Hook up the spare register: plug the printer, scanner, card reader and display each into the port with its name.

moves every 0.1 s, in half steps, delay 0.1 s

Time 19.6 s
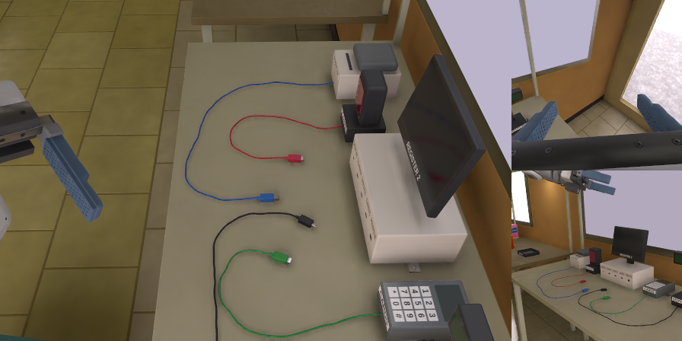C547 R457575302560531426432472432110e337519349

hold
R504510512502498501500
R511524529503494503460
R519542549505492504460
R526558566507490504460
R529566576507490504460
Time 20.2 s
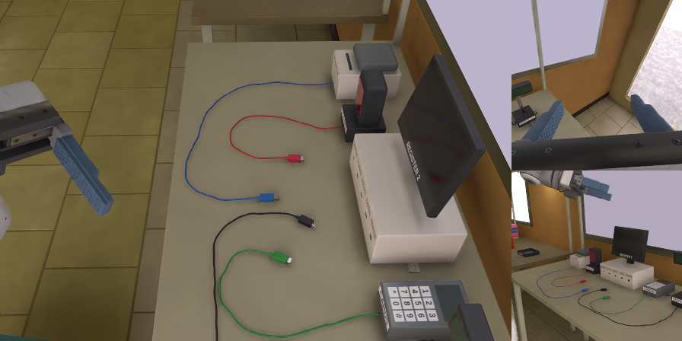C547 R460582310563534430435473429088e340519347

R530568578507490504460
R530568578507488504460
R530568578507488504500
R528570579506488506500
R530570580508488507500
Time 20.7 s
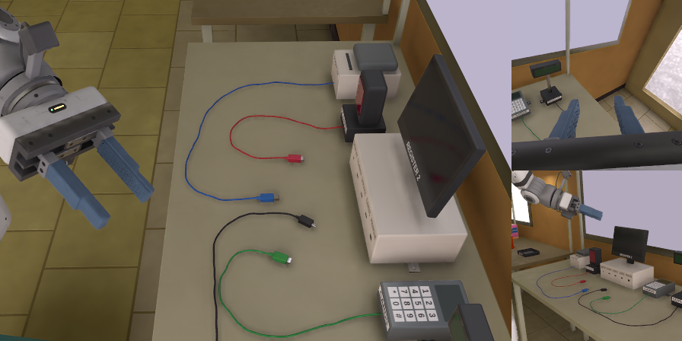C547 R468600331568541439444475421043e358516347

R530568580509486505500
R528568579509486505500
R525570581508486507500
R527570581508486507500
R528568579509486505500
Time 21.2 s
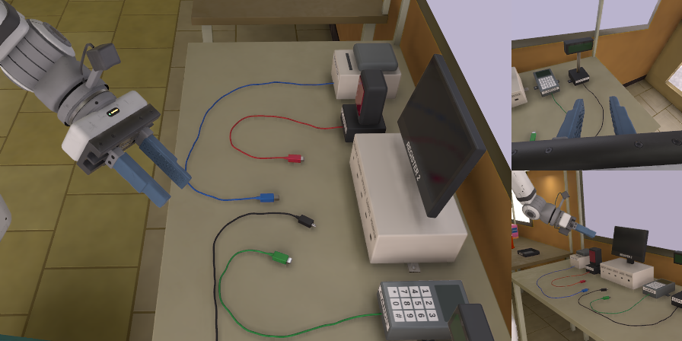C547 R476619353572549451455478413034e379518356

R528570579511486506500
R528570579511486506500
R526570579508486507500
R526568579508486507500
R526568579509488505500
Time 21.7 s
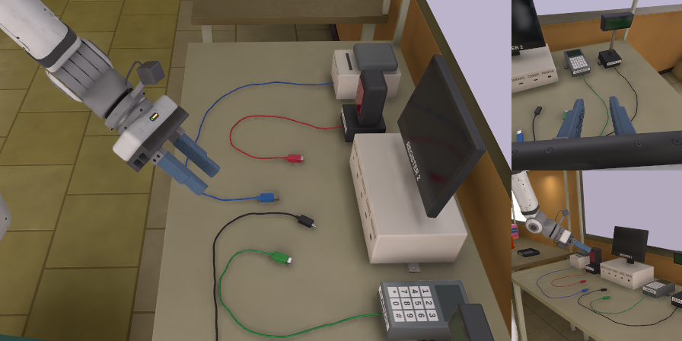C547 R483639375574557464468483407034e397526370

R526570579509488505500
R526572579509486505500
R524572578508486507500
R525570576508486507500
R526572577509486505500
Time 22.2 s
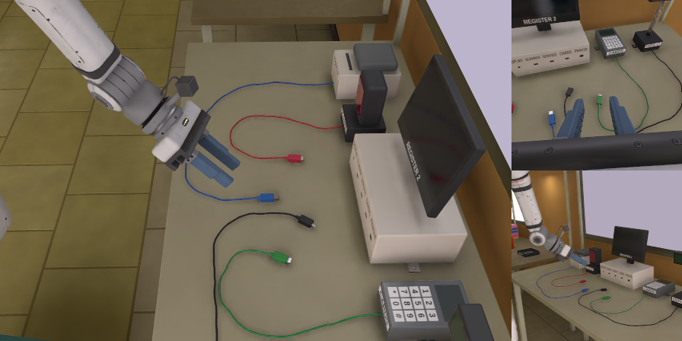C547 R491658397574563477480489403034e411538384

R525572574509488505500
R526574572509488505500
R526574570507488504500
R525572562507490504500
R523564550507490504500
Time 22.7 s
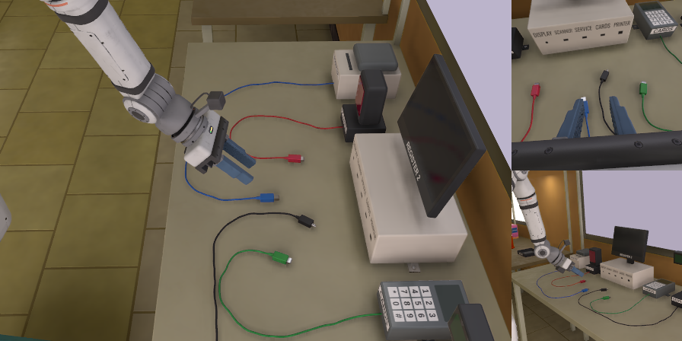C547 R498679416573568490491495401034e422554397

R518552534507490504500
R514538520507490504500
R508522507506492502500
R504508501
hold
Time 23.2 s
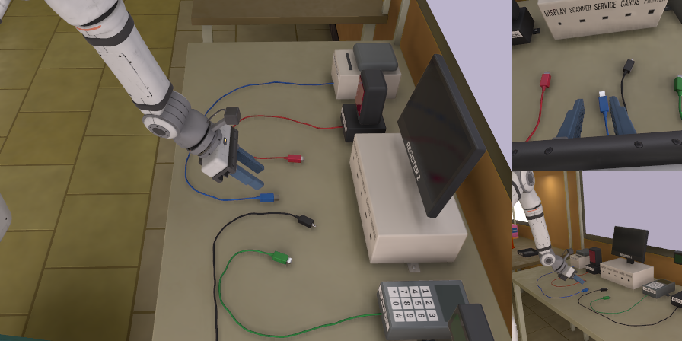C547 R502690423571571499498500400034e429564401

hold
R501500498
R510506491
R520516486500498500500
R517530487500496500500
R509540492
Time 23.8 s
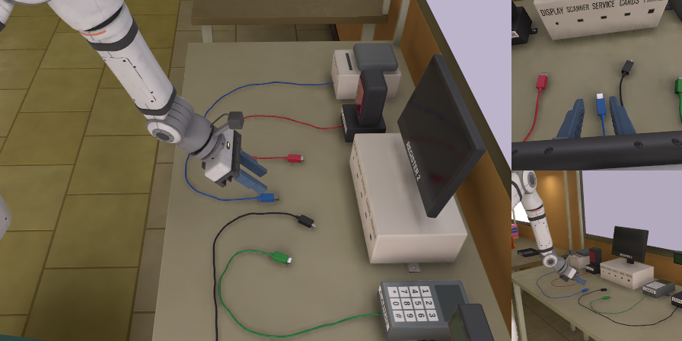C547 R504691421571571499499500400034e431566399

R503538497500498500500
R502530501
R500522500
R498516499
hold
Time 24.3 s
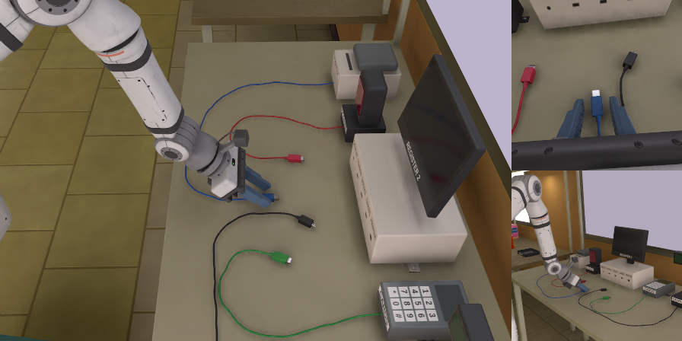C547 R506700420571571501501500400034e435573401

R500504500499500502466
hold
hold
hold
hold
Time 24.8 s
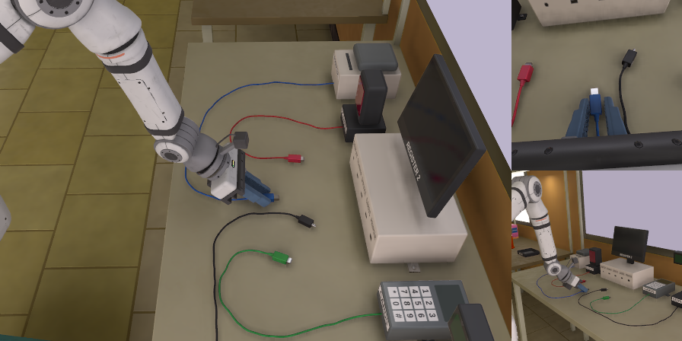C547 R506701420571571500501500400015e435574401

hold
hold
hold
R501482503
R503458497
R517440481
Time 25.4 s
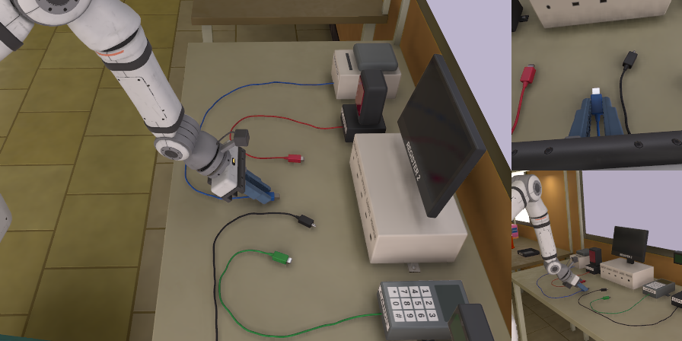C547 R506698420570571500501500400014e435573400

R533438460
R550456441
R561476428
R565492423
R565500423
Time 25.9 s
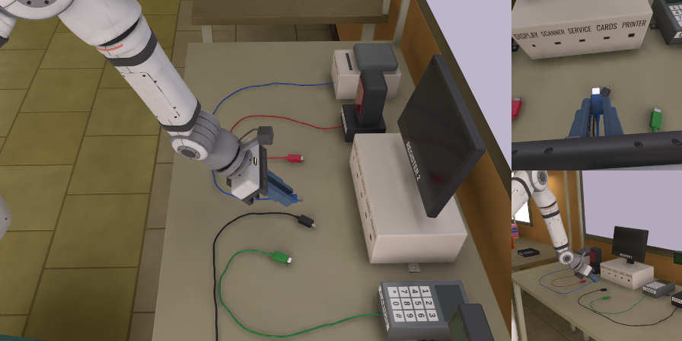C547 R518687406570571500501500400014e436564389

R565508427500498500500
R567512434
R567514453
R562514475
R548512491
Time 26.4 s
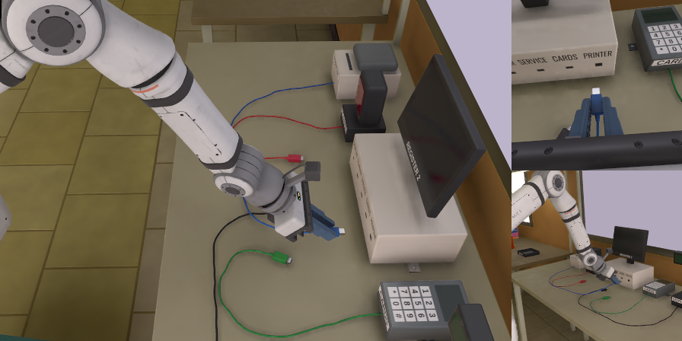C547 R536690390570571501502500400014e445570375

R533508497
R517502500
hold
hold
hold
R500500500
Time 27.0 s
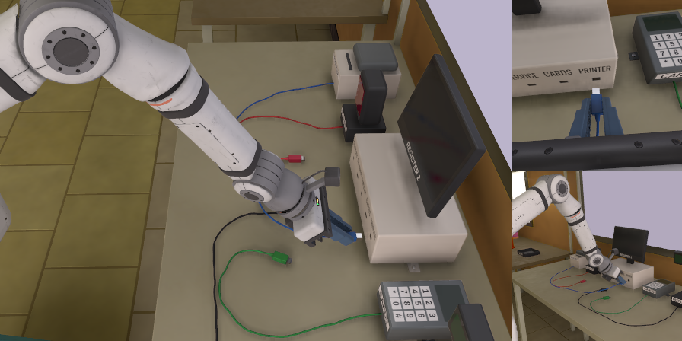C547 R542691389570571501502500400014e449575374

R504500499
R509498499
R511498498
R511500498
R511500499
R510500501
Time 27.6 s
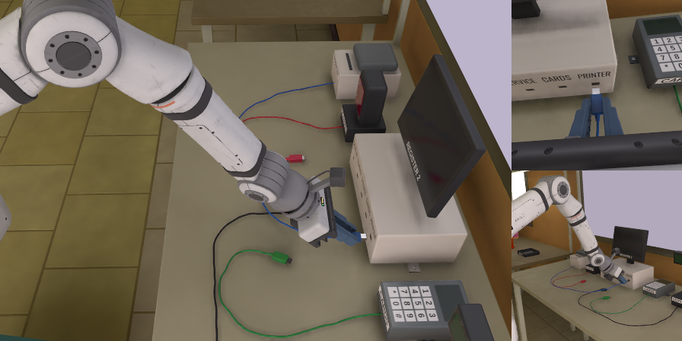C547 R544691388570571501502500400014e449576373

R510498501
R511498499
R511498499
R513500500
R513500500
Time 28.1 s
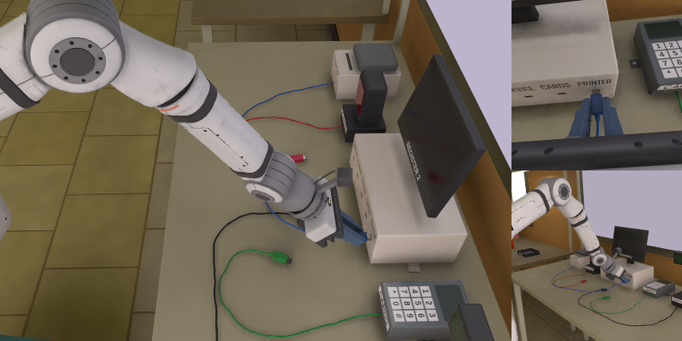C547 R547691389570571501502500400014e450577373

R513500500
R513500500
R515500501
R519500500
R521500501
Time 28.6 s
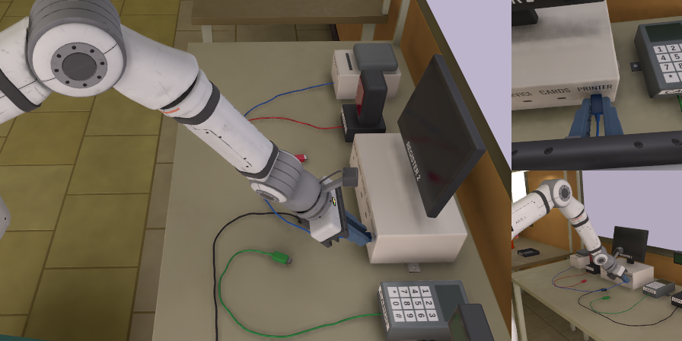C547 R549691389570572501502500400014e451579373

hold
hold
R508500501
R497500501
R496500501
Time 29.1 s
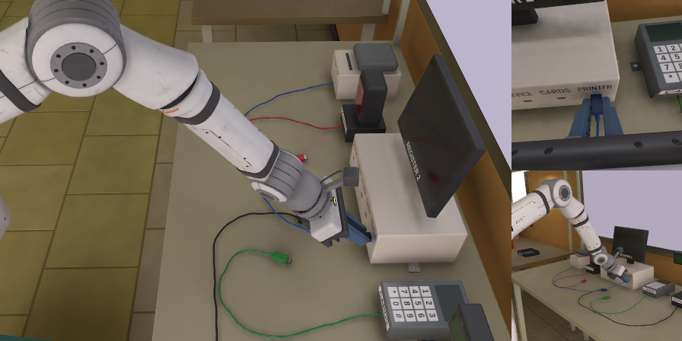C547 R549691389569572501502500400014e450578373

hold
hold
R496500501500500500521
hold
hold
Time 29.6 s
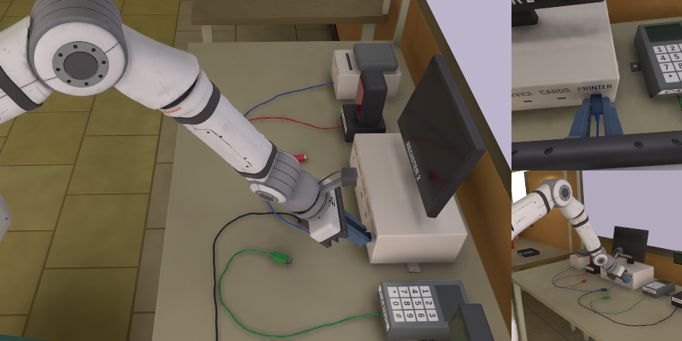C547 R549691389571571501502500400014e450578373

hold
hold
hold
R498496499
R485480499500504500500
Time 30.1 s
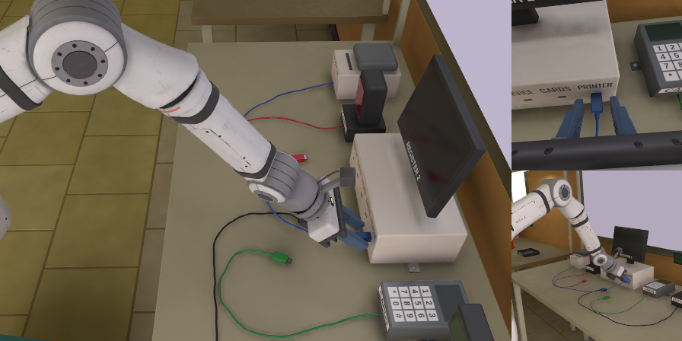C547 R548691389570571501502500400035e450578373

R471464505500510500500
R450462527500522500500
R432478551500532500500
R423496564498536499500
R423506564498536499500
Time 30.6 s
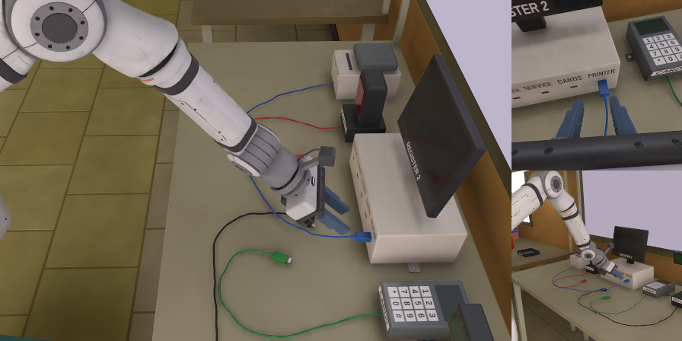C547 R538685395570571491487500401035e444570380

R433522553499536502500
R446532539499538502500
R468538519500538500500
R486534504500534500500
R496520499500520500500
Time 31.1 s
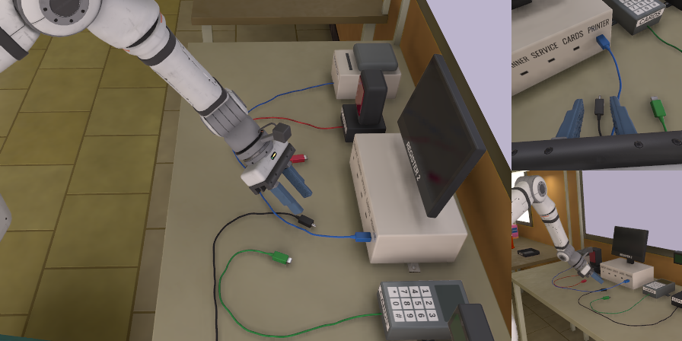C547 R522691407563571467454500411035e438575397

hold
hold
R500498500500500500500
hold
R501502498500500500494
R508512496
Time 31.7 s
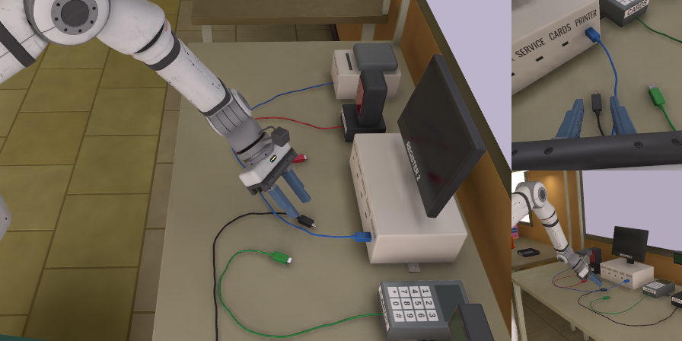C547 R522693407559571461446499416035e439579399

R513522494
R513526494
R510524495501498498500
R506518496
R503514499
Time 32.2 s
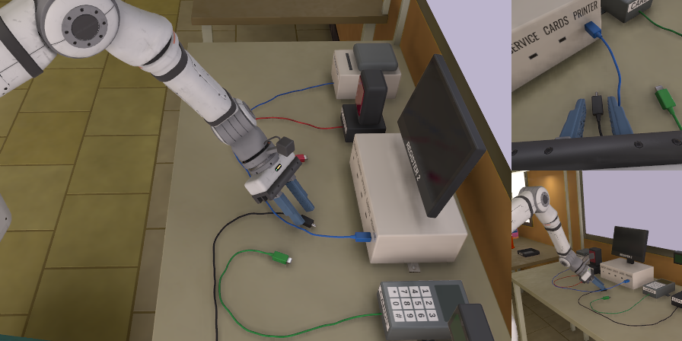C547 R525698406560570462446500416029e441584399

R500508500
hold
hold
R500498500500500500470
hold
R500500500
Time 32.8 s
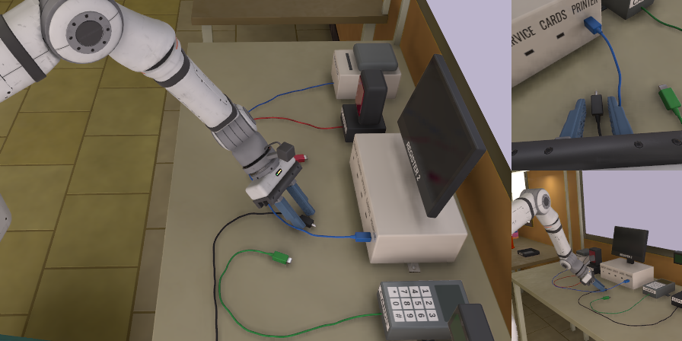C547 R525700405560570462446500416029e442586399

hold
hold
hold
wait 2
R499478502500496500500
R502454507500490500500
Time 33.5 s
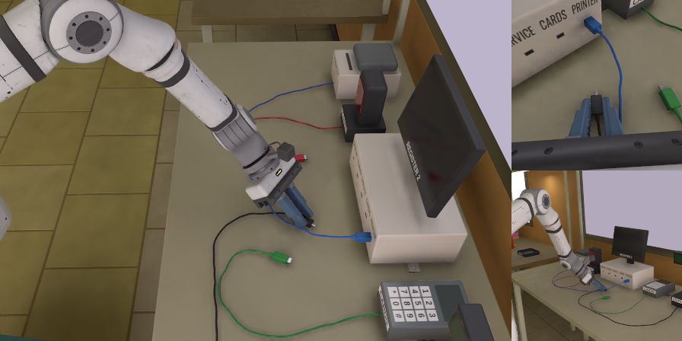C547 R525701405560570462446500416015e442586399

R507438528500482500500
R515438554499474502500
R521458581499470502500
R526482598500468500500
R528502603501466498500
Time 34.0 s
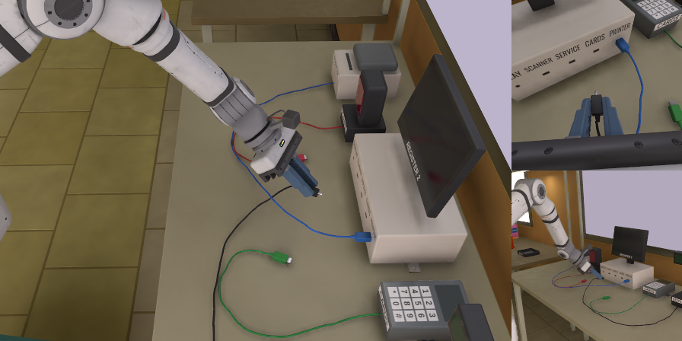C547 R528687416566571474463499407015e438577399

R532510598503466499500
R543516572502468501500
R552518545500468500500
R550514521500474500500
R537508509501480498500
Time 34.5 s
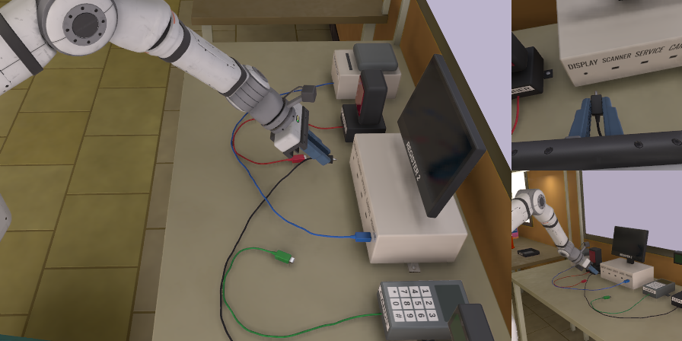C547 R539690438571571495493499400015e440587403

R518504502
hold
hold
R501500498
hold
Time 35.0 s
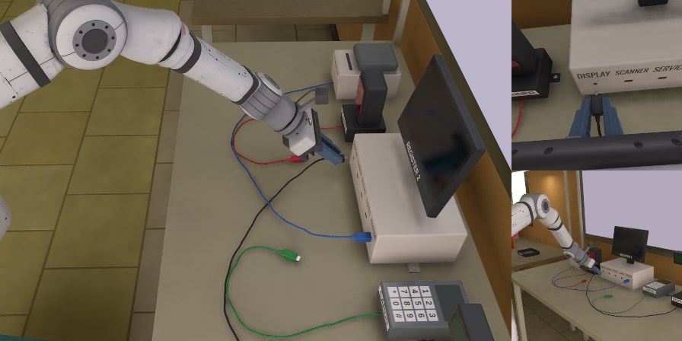C547 R543691440571570501502500400015e442590401

R503500499
R506500500
R509500499
R511500499
R510498501
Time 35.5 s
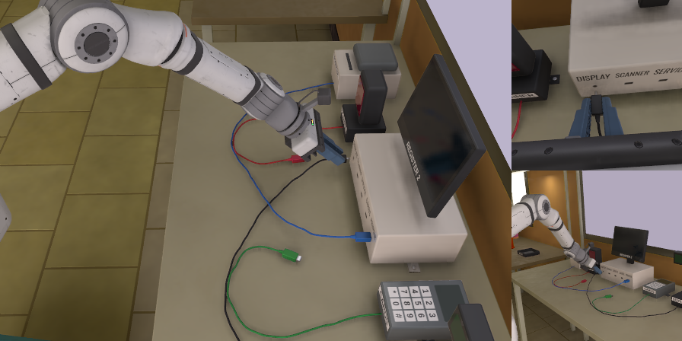C547 R545691439571570501502500400015e442591401

R510498501
R513498500
R513500500
R513500498500500500500
R513500498
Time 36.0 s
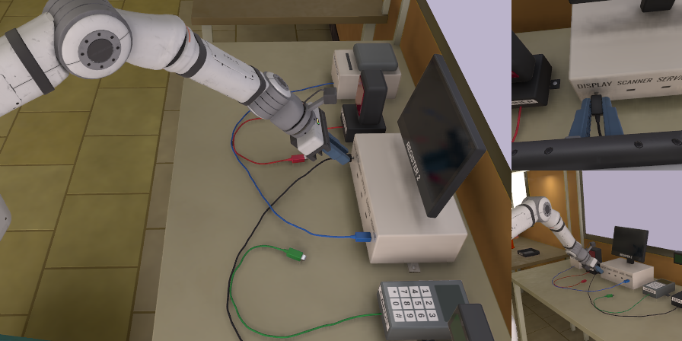C547 R548691440571570501502500400015e443593401

R515500499
R515500499500500500500
R520502498
hold
hold
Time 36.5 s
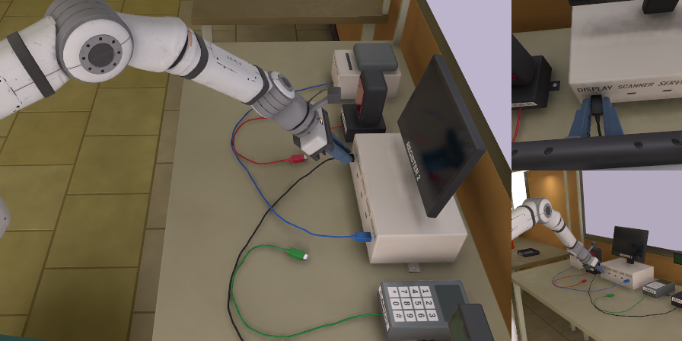C547 R549691440570571502503499400015e444595400

R509502499
R499500497
R496500499
hold
hold
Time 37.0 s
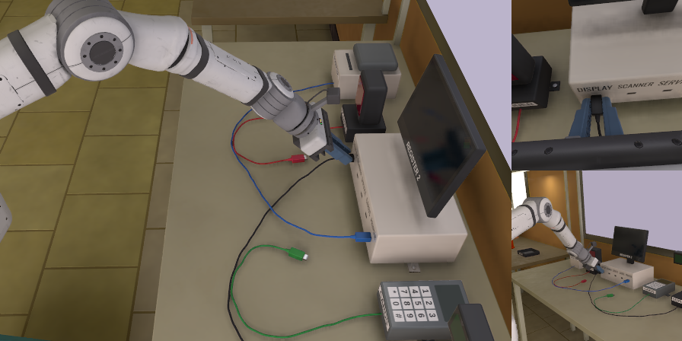C547 R549691440571570502503500400015e444593400

R496500499500500500521
hold
hold
hold
hold
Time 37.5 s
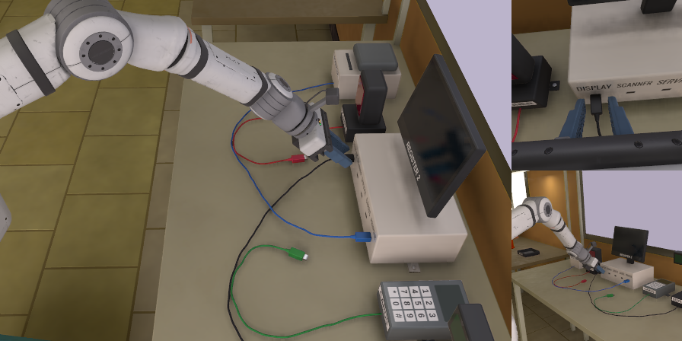C547 R548691440571570502503500400035e444593400

hold
R498498499
R489482501
R474466502
R447464511500498500500
R425476521499494502500
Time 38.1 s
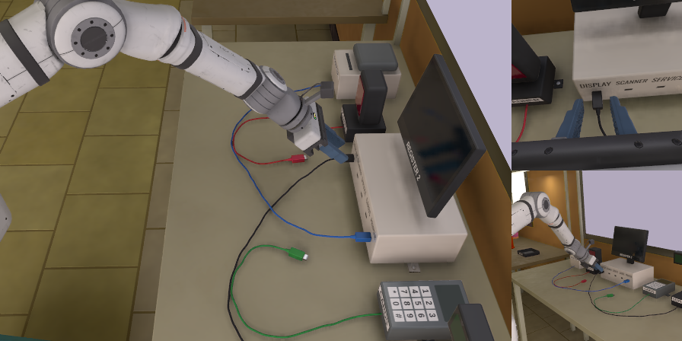C547 R544686440571570502503500400036e442588400

R414492530499492502500
R414506530499490502500
R428524524499490502500
R448536516499490502500
R473536510500490500500
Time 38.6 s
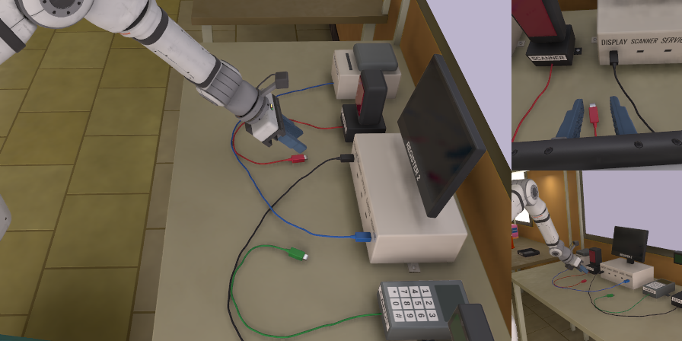C547 R523688447570571508511500401036e433577405

R492530506500490500500
R499518502
R500506500
hold
hold
hold
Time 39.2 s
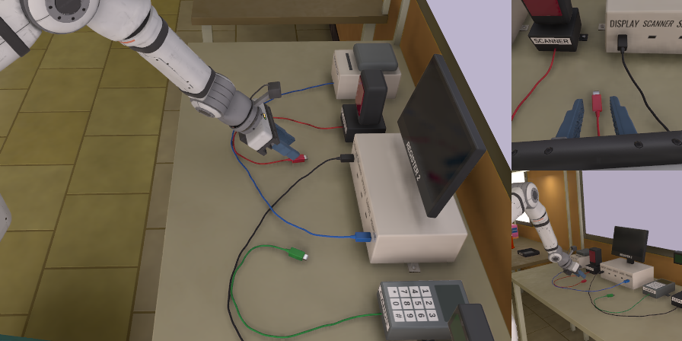C547 R521693448569571511517499401036e434579406

hold
R508512503
R514524503503502499500
R514528503
R508524501
R504518501
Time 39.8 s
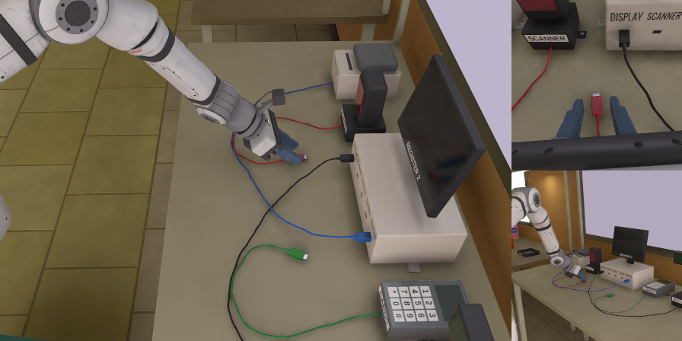C547 R523698449570571511516500401036e436584407

R502514501
R502506501
hold
hold
R500500500500500500464
hold
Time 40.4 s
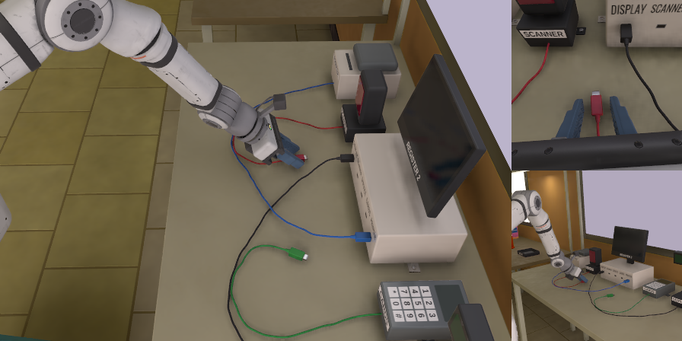C547 R524700449570571511516500401036e436587407

hold
hold
hold
hold
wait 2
R501476498500502500500
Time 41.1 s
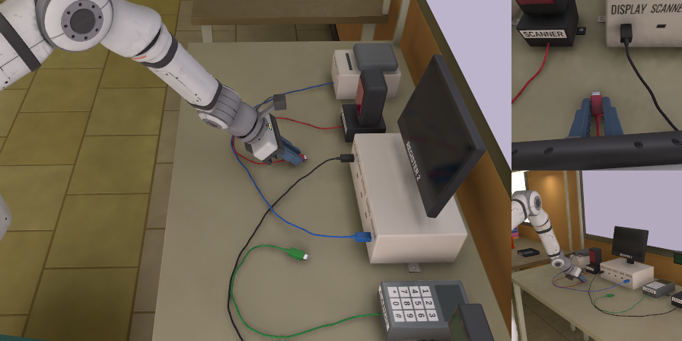C547 R524700449570571511516500401015e436587407

R502450494500504500500
R512434470500506500500
R526440443500508500500
R540464421500508500500
R546494410497510501500
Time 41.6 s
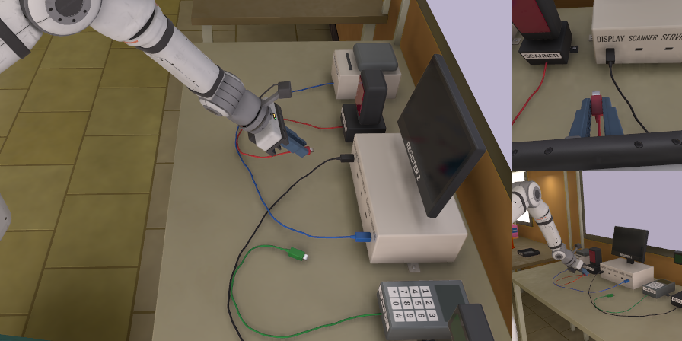C547 R526688442570571509511501401015e436577403

R558512431498510499500
R563520458500508500500
R553518480500506500500
R539510492500506500500
R519502500
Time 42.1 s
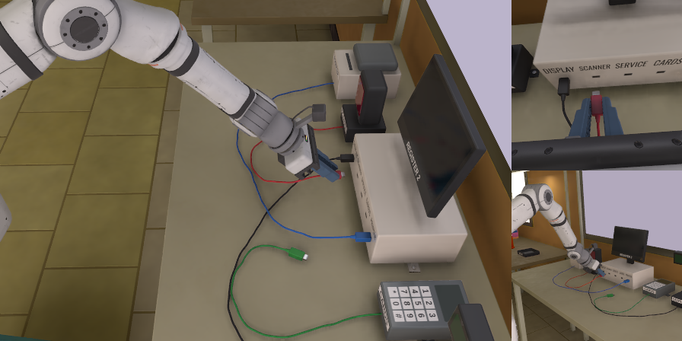C547 R541691427570571503504500400015e443582395

hold
R500498500
hold
R500500500
R504500499
R509500499
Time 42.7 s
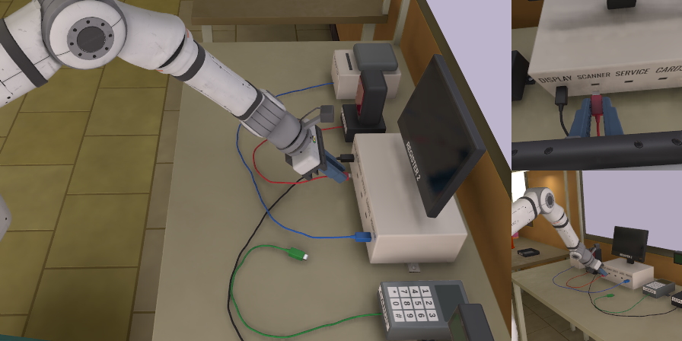C547 R544691427570571502502500400015e444585395

R511498499
R512498502
R512498502
R511500499
R511500499
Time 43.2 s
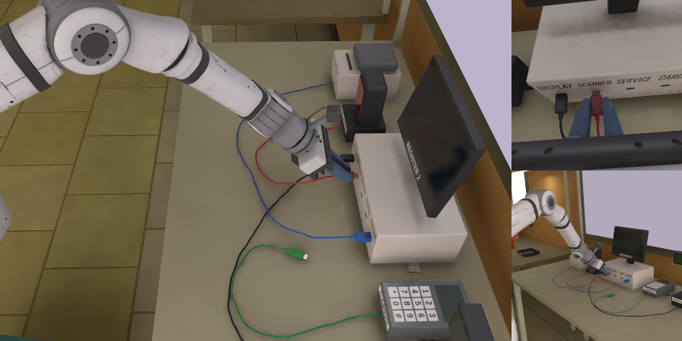C547 R547691427570571502502500400015e445587394

R513500500
R513500500
R513500500
R515500499
R519500500
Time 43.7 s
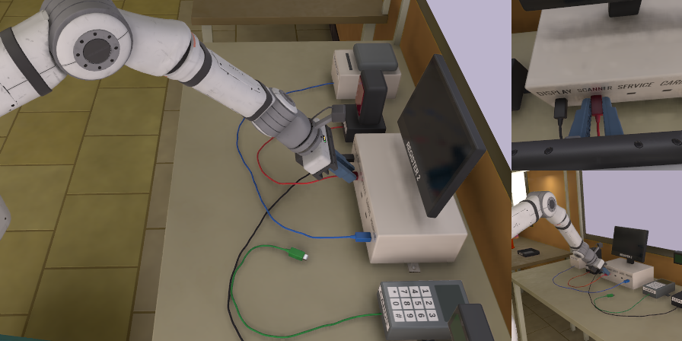C547 R549691427570572502502500400015e446588394

R521500501
hold
hold
R509500499
R498500499
